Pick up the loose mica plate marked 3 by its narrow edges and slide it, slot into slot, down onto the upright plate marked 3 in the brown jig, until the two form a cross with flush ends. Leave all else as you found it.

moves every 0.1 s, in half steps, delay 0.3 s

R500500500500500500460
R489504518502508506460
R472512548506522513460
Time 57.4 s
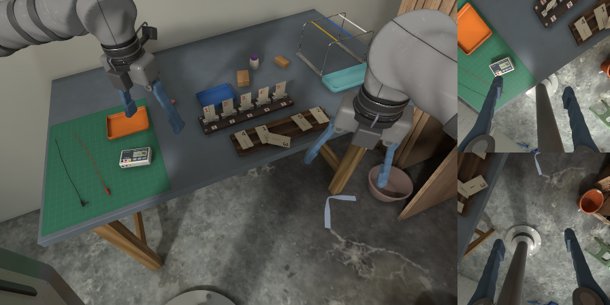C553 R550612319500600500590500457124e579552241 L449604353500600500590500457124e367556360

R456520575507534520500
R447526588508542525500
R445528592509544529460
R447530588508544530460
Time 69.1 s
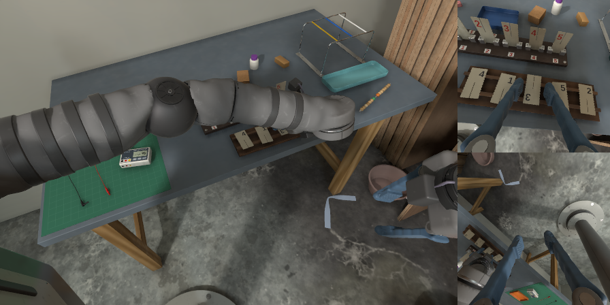C553 R562611295491597524481522404044e584533199 L532645385476572565594500534044e470571326

hold
L500502500500500500480
hold
L500500500
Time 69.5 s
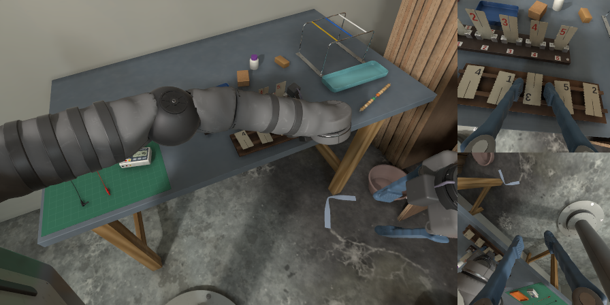C553 R562611295491597524481522404044e584533199 L531648386476572565594500534044e470573324

hold
hold
hold
hold
hold
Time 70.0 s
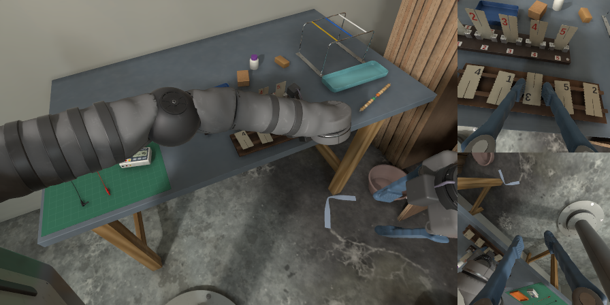C553 R562611295491597524481522404044e584533199 L531648386476572565594500534035e470574324

L500494500
L500484500
L500464500
L500450500
L500456500
hold
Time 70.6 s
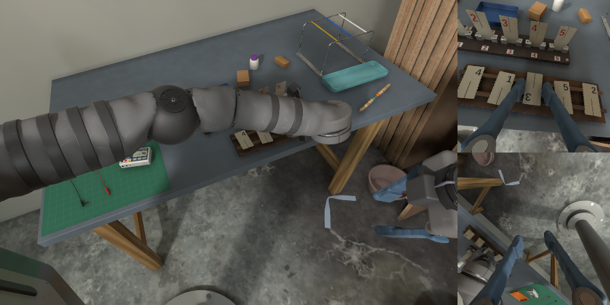C553 R562611295491597524481522404044e584533199 L531647386476572565594500534035e470573325

hold
L498496501
hold
hold
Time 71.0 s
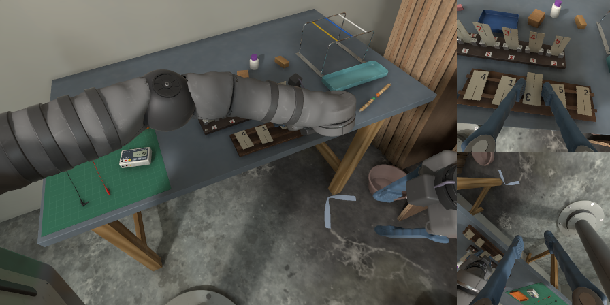C553 R562611295491597524481522404044e584533199 L531641386476572565594500534035e469568328

L500488503501494486500
L500476503501488470500e462456554
L497464505500484457500e442442574
L491462505499480453500e433436576
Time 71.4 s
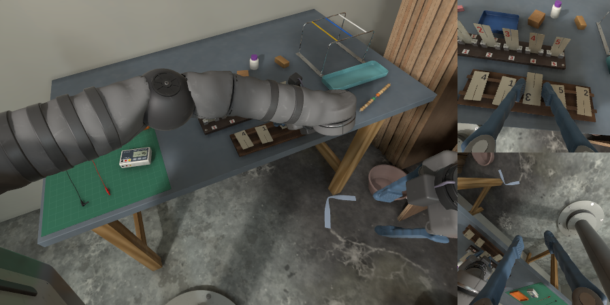C553 R562611295491597524481522404044e584533199 L531641386477572565594499535035e469567328

L488464508498480452500e430440571
L485464510497478450500
L482466513495478451500
L481468514492478451500e420466561
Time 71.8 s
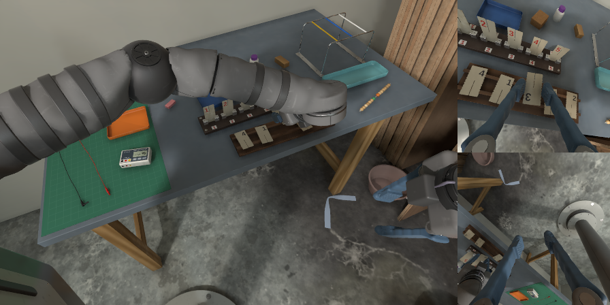C553 R562611295491597524481522404044e584533199 L531636386486575564589481542035e462560337

L477470517491478453500e421468555
L476472518491478453500
L473474518489476454500
L472476519486476454500
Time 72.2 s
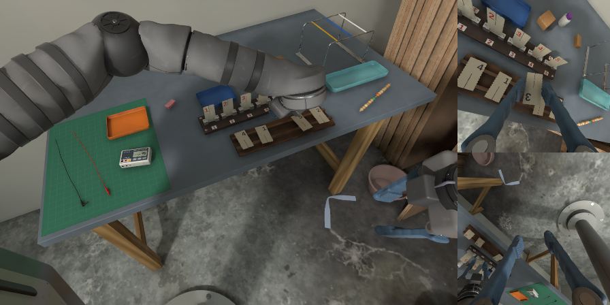C553 R562611295491597524481522404044e584533199 L528631388499579562576460552035e451554347

L471476522486476454500
L468478525485476455500
L468480525485476455500
L466482524483476456500
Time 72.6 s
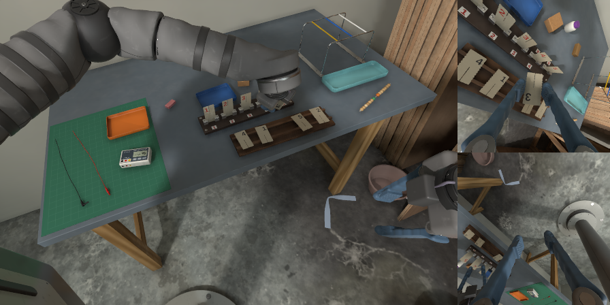C553 R562611295491597524481522404044e584533199 L523626392513581557554446565035e435551357

L467484526481478456500
L466486524481478456500
L466488524479478457500
L466488524478476459500
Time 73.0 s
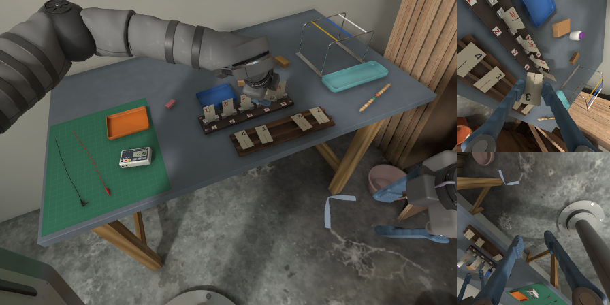C553 R562611295491597524481522404044e584533199 L519623395525581552531442575035e420554362

L468490525475476458500
L468494525473476460500
L470494523473478460500
L469496522472478461500
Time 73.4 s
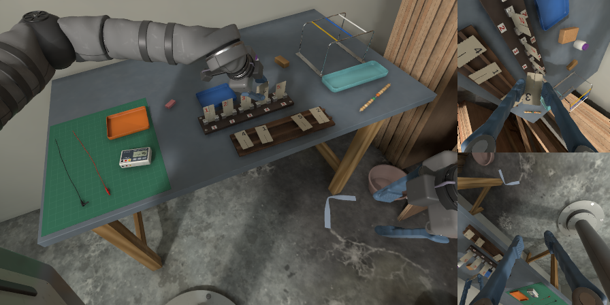C553 R562611295491597524481522404044e584533199 L514622399536581547512446583035e409558364

L470498520472478461500
L472500519470478462500
L474500519467480462500
L477502517466480463500
